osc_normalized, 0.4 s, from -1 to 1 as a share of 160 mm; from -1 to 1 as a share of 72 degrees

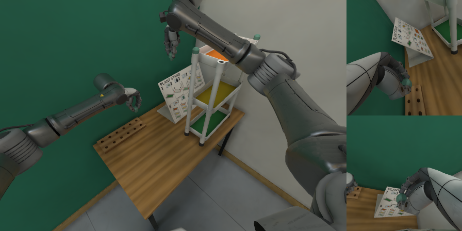R 774 -185 500, -1 0 -100, 99 11 -1, 18, tips 16 33 134, 26 68 135, 6 68 135, -11 46 60. L 762 25 233, 0 0 -100, -75 66 0, 18, tips 16 -33 134, 26 -65 135, 6 -68 135, -11 -47 60. Base. Head -15 45. Camera 135 -20 771, 68 -18 -71, -26 -97 0

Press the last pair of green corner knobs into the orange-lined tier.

[0.000, -0.013, -0.002, 0.003, 0.000, 0.000, 0.94, 0.000, 0.000, 0.000, 0.000, 0.000, 0.000, 0.000, 0.000, 0.000, 0.000, 0.000, 0.000, 0.000, -0.010, 0.001, 0.002, 0.000, 0.000, 0.94, 0.000, 0.000, 0.000, 0.000, 0.000, 0.000, 0.000, 0.000, 0.000, 0.000, 0.000, 0.000, 0.228, -0.557, -0.001, 0.000, 0.000]
